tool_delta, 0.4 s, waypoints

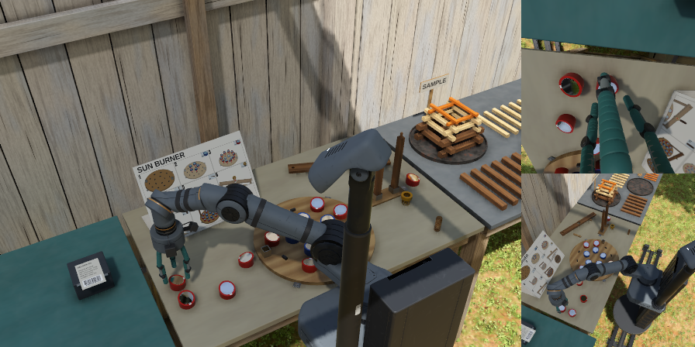R -333 1351 1215, 1 100 -1, -97 1 26, 67. Base. Camera 1409, -3 62 79, 100 4 0

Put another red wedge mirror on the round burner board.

R501500541500500500500 B500500500
